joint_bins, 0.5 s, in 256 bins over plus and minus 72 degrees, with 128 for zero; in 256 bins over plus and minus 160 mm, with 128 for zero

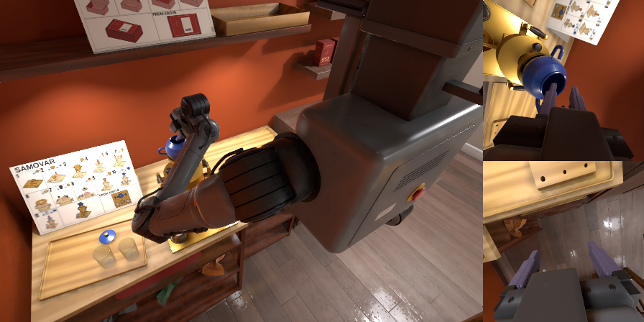R joints -15 5 -4 120 25 -96 -14, 367 -270 948, 16 -1 -99, -7 -100 0, 94. L joints 36 31 -45 116 54 -106 96, 565 224 1192, 60 17 -78, 76 19 63, 28. Torso joints 584. Base. Camera -185 415 1732, 63 -40 -67, -51 -86 3

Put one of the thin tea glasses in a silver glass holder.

128 128 128 128 128 128 128 255 122 124 151 125 131 123 102 75 128 128 128 128
